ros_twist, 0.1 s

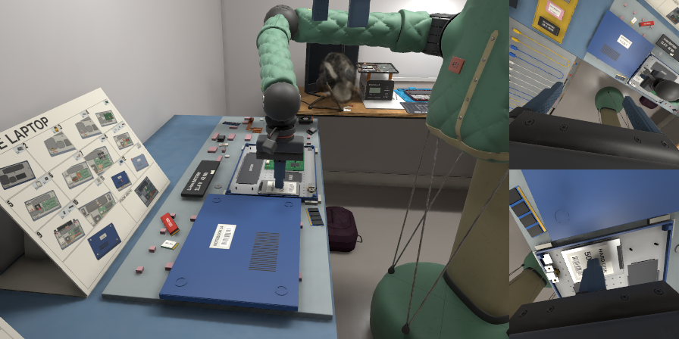R 726 139 41, 0 0 -100, 95 -30 0, 0. L 739 461 446, 0 0 -100, 0 -100 0, 110. Base. Camera 921 911 467, -15 -89 -44, -98 18 -1

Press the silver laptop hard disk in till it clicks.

right_twist: {linear: {x: 0.003, y: 0.001, z: 0.038}, angular: {x: 0.00, y: 0.00, z: 0.00}}
right_gripper: {position: 0.001}
left_twist: {linear: {x: 0.007, y: 0.000, z: -0.004}, angular: {x: 0.00, y: 0.00, z: 0.00}}
left_gripper: {position: 0.110}
cmd_vel: {linear: {x: 0.000, y: 0.000}, angular: {z: 0.00}}
